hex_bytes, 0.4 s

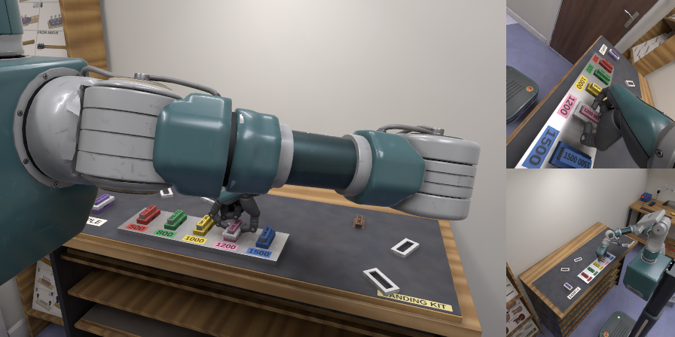R -35 421 717, 0 100 0, -95 -1 31, 15, tips 17 25 107, 17 67 108, 7 43 66, -10 41 58, -21 40 53. Base. Camera 456, 0 36 93, 100 -1 0

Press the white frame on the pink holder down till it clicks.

807805836800800800CF48007948227F188C8328008008218017EE8207FB7FF818800800800
